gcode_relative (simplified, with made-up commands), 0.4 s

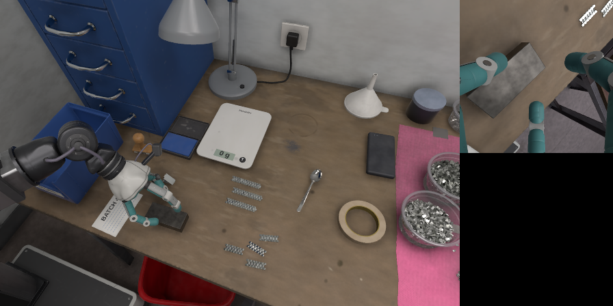R 463 402 75, 58 0 -81, 41 -86 29, 64, tips 0 -40 147, 34 20 147, -35 20 147. Camera 756 179 727, -26 52 -81, 93 37 -6

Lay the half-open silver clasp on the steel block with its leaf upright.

G91 G1 X0.0 Y-0.9 Z12.1 A0.0 B0.0 C0.0 S63.7
